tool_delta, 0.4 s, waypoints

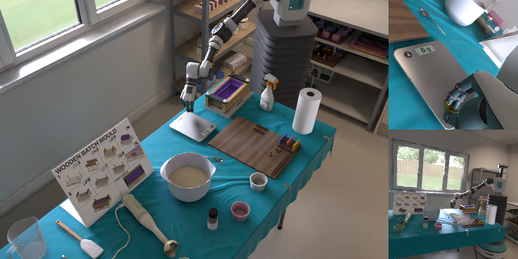R -17 1377 1695, 0 100 0, -26 0 -97, 8, tips 15 33 125, 24 55 126, 6 56 125, -10 43 56, -22 42 51. Base. Camera 1434, 0 67 74, 100 0 0

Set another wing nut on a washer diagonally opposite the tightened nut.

R614457437498502548492t500511497i499496498m500496498r500500500l501499501
